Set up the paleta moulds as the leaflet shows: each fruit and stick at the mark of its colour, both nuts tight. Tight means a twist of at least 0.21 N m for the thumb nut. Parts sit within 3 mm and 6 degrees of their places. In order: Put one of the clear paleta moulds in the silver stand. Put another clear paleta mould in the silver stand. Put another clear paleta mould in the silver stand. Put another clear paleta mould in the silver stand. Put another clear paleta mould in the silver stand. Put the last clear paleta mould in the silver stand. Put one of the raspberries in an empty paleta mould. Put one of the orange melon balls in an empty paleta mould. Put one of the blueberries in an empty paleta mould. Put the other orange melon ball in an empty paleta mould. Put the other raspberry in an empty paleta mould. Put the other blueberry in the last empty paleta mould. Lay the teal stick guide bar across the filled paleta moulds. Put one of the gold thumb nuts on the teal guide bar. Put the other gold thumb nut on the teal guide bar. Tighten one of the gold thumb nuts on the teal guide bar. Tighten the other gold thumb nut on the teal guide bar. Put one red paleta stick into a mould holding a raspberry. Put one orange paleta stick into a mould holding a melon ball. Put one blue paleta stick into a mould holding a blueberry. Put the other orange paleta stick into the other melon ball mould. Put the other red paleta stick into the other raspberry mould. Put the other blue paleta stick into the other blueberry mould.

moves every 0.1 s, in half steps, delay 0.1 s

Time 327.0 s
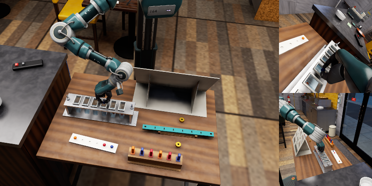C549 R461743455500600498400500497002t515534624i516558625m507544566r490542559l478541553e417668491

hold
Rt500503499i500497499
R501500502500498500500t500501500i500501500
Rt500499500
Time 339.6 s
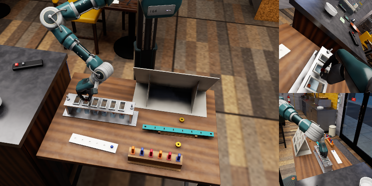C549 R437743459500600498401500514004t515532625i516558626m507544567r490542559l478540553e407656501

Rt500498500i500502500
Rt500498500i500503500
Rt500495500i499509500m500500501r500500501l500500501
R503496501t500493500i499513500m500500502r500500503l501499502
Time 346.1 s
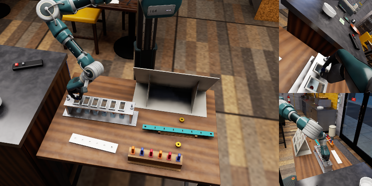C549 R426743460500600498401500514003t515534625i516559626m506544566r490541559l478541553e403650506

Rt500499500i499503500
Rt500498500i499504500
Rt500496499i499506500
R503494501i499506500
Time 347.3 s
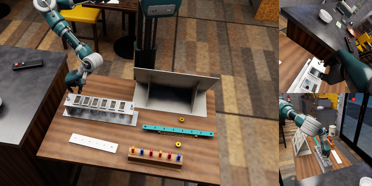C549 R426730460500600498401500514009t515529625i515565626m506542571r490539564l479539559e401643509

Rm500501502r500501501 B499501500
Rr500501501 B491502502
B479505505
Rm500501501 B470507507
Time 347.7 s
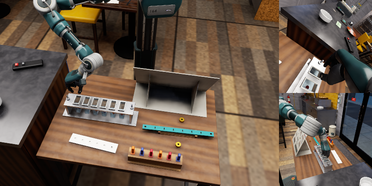C549 R426731461500600499401500514009t515529625i515565626m507542573r490540566l479539559e402643512

B472507506
Rm500501501 B484504503
hold
hold
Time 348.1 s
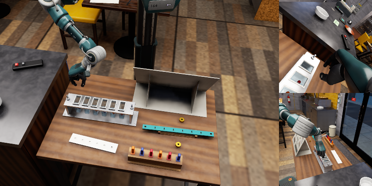C549 R428730472500600498401500512010t515529625i515565625m507543574r490540566l479539559e403643519

hold
hold
hold
hold
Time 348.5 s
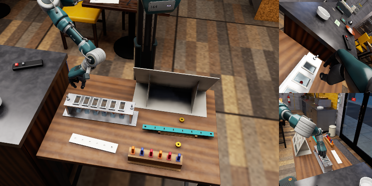C549 R428730469500600499401500512010t515529625i515565625m507543574r490540566l479539559e403643518

hold
hold
hold
hold
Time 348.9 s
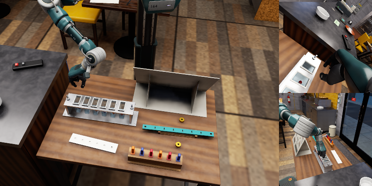C549 R428730470500600498401500512010t515529625i515565625m507543574r490540566l479539559e403643518

R519490493500498500500t500496500i500504500
R540484482500496500500t500490500i500510500
R568490465500490500500t500487500i500513500
R589502452500482500500
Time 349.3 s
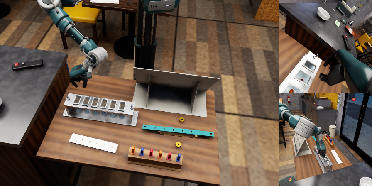C549 R433728467500600498401500510019t515523625i515571626m507543574r490540566l479539559e405648514

R605510442499468498500
R614516439499458498500
R616520438499452498500
R617522440499448498500e559548439
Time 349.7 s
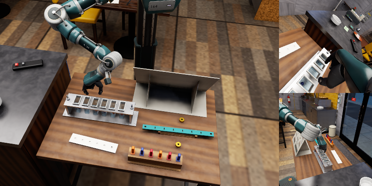C549 R454731455501600499401501487030t515516625i515578626m507543574r490540566l479539559e415661501

R617522442501446496500e560536441
R620524443501446496500e563532444
R621524447501446497500e565532450
R623526450499446498500e568530453
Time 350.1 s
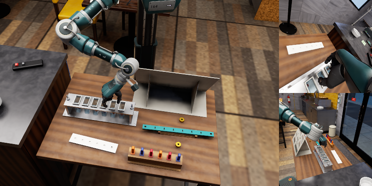C549 R475735444503600501410503456030t515516625i515578626m507543574r490540566l479539559e425667492

R624526456501446496500e569524455
R625528462501446496500e570520458
R627526470501446497500e571518462
R629528476501446497500e575518465
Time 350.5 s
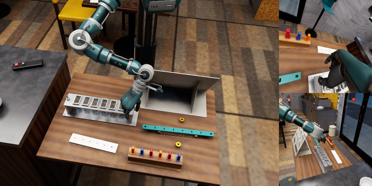C549 R504741434504600504437505423030t515516625i515578626m507543574r490540566l479539559e444674480

R631530481501446497500e577518471
R629530488501446497500e580514474
R631532492501452497500e586514478
R628534495502458499500e591516483
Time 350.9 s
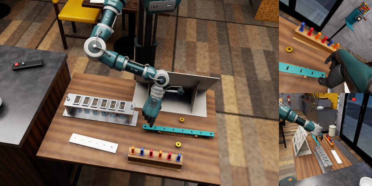C549 R530747430502600507470507405030t515516625i515578626m507543574r490540566l479539559e461677474

R617536495502470499500e594518490
R599538497501482497500e588518497
R570538499
R543534502499498498500
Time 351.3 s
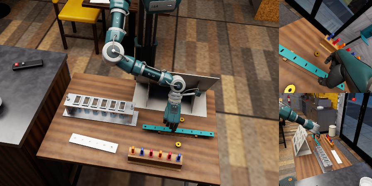C549 R553755429501600508489509401030t515516625i515578626m507543574r490540566l479539559e479680473

R520520502
R508508504
hold
hold
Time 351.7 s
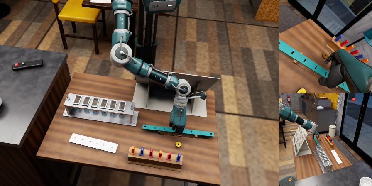C549 R557758429502600508489508401030t515516625i515578626m507543574r490540566l479539559e482682474

R501512502t500505500i500497500
R500522500t500507500i500495500
R501528502t500507500i500495500
R501522502t500506500i500495500
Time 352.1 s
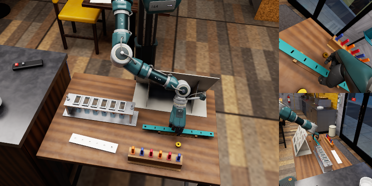C549 R556761429502600508489508401025t515520625i515576626m507543574r490540566l479539559e483683475

R501514504t500505500i500495500
Rt500505500i500494500
Rt500505500i500494500
Rt500506500i500494500
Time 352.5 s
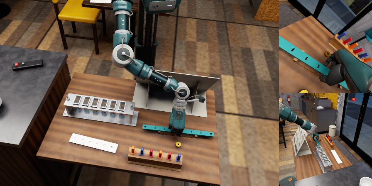C549 R556764429502600508489508401014t515527625i515568626m507543574r490540566l479539559e484684476

Rt500503500i500494500
R501496502t501506498i501493498
R501478502t501513496i502488496m500500497r500500497l500501498
R498454501t502519494i503483494l501500497
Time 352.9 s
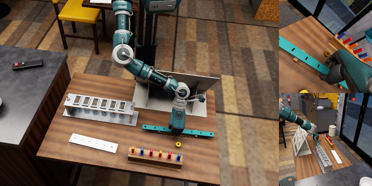C549 R556764429502600508489508401011t515528625i515565626m507543574r490540566l479539559e484684476

R490424501m500500497r500500497l501500497e469468477
R478406504m500500497r500500497l501500497e455458474
R455406505i502483494m500500497r500500497e436458480
R431422509m500500497r500500497l500500498e418464491
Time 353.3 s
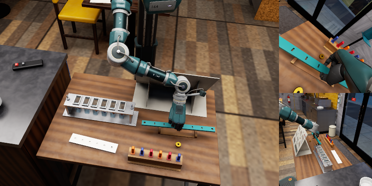C549 R553748429502600508489508401010t515530624i516565625m507544570r490540561l479539555e474677471

R404446517m500500497r500500497l500500498e399470504
R386464525501502502500e388472518
R375476531i503483495m500500497r499501498l500501498e382472531
R375482536500502500500e381470542
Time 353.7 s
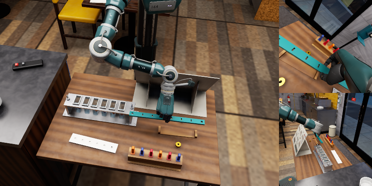C549 R536738431502600507488507401010t515530624i515565625m507544567r491540558l479539553e458672473

R376486539e384466549
R376486539502502499500m500501498r500501499l500501499
R377488541
R377488541
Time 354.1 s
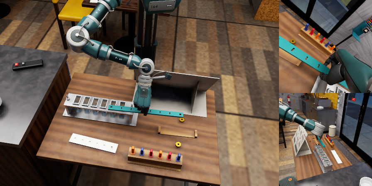C549 R507735439502600507487507401010t515530624i516565625m507544564r490541557l478541552e428663486

R377490543501502502500r500502499l500501499
R377490541
R377492541
R379494541
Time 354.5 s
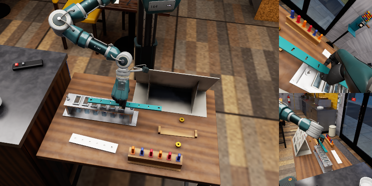C549 R481733447502600507486507401010t515530624i516565625m507545563r490543556l478542551e411652504

R389500539
R404504534500502500500
R428512525
R454516519
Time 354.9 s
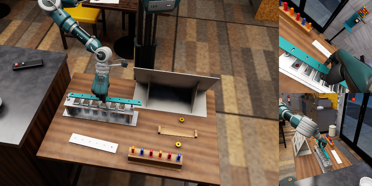C549 R461733453502600507486507401010t515530624i516565625m507545563r490543556l478542551e403643516

R478512510
hold
hold
hold
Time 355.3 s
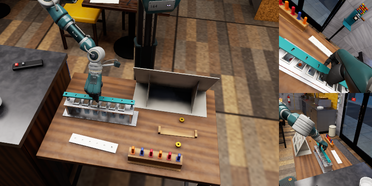C549 R455736455502600507486507401010t515530624i516565625m507545563r490543556l478542551e402640519

R503500503
R504502505496502501500
R502506506
R502508506
R501508504
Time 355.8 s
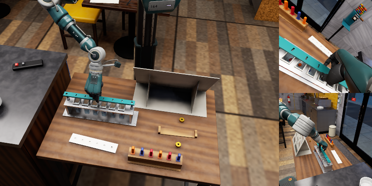C549 R455736456501600506485506401010t515530624i516565625m507545563r490543556l478542551e402641519

R503510501
R503510501
R503510501
R501510504
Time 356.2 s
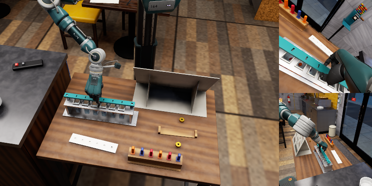C549 R455739456501600506485506401010t515530624i516565625m507545563r490543556l478542551e403642518

R501510504
R501510502
R503510501
R503512501
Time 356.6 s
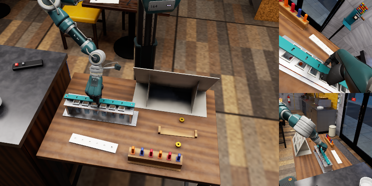C549 R455741456501600506485506401010t515530624i516565625m507545563r490543556l478542551e403644517

R503512503
hold
hold
R501498502498500501500
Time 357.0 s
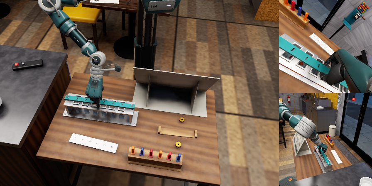C549 R455744456501600506485506401010t515530624i516565625m507545563r490543556l478542551e403645517

hold
hold
Rt502514496i502486496
Rt501505499i501495499
Rt500499500i500501500
